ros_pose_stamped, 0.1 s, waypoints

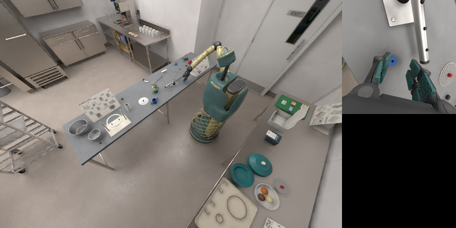R 691 -76 892, 37 1 -93, 82 -47 32, 50. Base. Camera -379 1156 2145, 44 -37 -82, -67 -75 -2
pose: {position: {x: 0.6913, y: -0.0761, z: 0.8920}, orientation: {x: 0.843, y: 0.504, z: 0.163, w: 0.092}}
gripper: {position: 0.0498}
base: {forward: 0.0000, left: 0.0000, turn_left: 0.000}

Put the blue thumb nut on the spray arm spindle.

pose: {position: {x: 0.6930, y: -0.0756, z: 0.8962}, orientation: {x: 0.760, y: 0.645, z: 0.059, w: 0.045}}
base: {forward: -0.0001, left: 0.0000, turn_left: 0.000}
